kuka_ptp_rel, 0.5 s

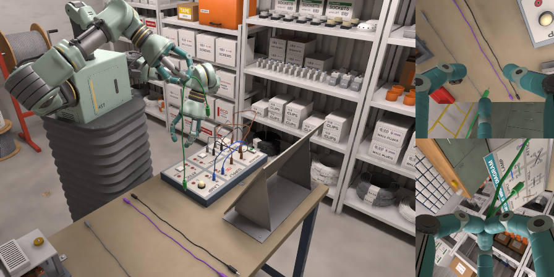R joints 119 37 -76 103 -129 102 94, 569 -128 547, 72 22 -66, -46 86 -21, 0, tips 0 -9 134, 7 4 133, -6 4 134. L joints 79 16 -60 93 -125 116 113, 482 -36 275, -11 -43 -90, 22 87 -44, 50, tips 0 33 146, 29 -16 147, -28 -16 147. Torso joints 447. Base. Camera 1012 -833 841, -41 76 -50, 88 47 -1

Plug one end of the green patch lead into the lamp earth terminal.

R: PTP_REL {A1 0.72, A2 -2.87, A3 4.71, A4 9.73, A5 -0.23, A6 3.87, A7 14.74}
L: GRIP(49.6)
